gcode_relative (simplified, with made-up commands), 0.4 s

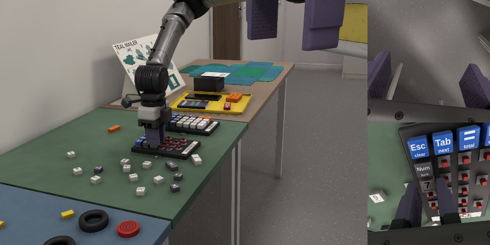R 378 -410 805, 0 0 -100, -71 -70 0, 23. L 402 200 1155, 0 0 -100, 0 -100 0, 94. Camera 677 563 1207, -35 -88 -33, -92 38 -4

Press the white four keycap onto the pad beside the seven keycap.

T1 G91 G1 X32.5 Y25.8 Z15.5 A-0.1 B0.0 C8.0 S23.2
T2 G91 G1 X-0.1 Y0.2 Z0.0
